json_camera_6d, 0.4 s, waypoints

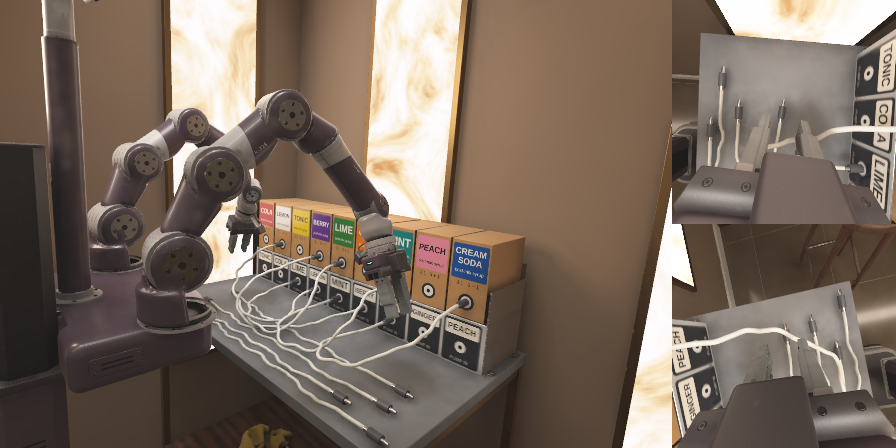R 131 180 818, 24 96 -16, -74 8 -66, 34. L -333 81 1326, -31 83 47, 80 -5 60, 34. Base. Camera 488, 5 -99 -16
{"right": {"position": [0.131, 0.180, 0.818], "rotation": [0.623, -0.283, -0.730, -0.744, 0.077, -0.664], "gripper": 0.034}, "left": {"position": [-0.333, 0.081, 1.326], "rotation": [-0.520, -0.558, 0.646, 0.797, -0.046, 0.602], "gripper": 0.034}, "base": [0.000, 0.000, 0.000]}

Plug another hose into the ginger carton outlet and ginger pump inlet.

{"right": {"position": [0.165, 0.189, 0.783], "rotation": [0.632, -0.282, -0.722, -0.735, 0.078, -0.673], "gripper": 0.034}, "left": {"position": [-0.356, 0.079, 1.359], "rotation": [-0.514, -0.557, 0.653, 0.805, -0.048, 0.592], "gripper": 0.034}, "base": [0.000, 0.000, 0.000]}
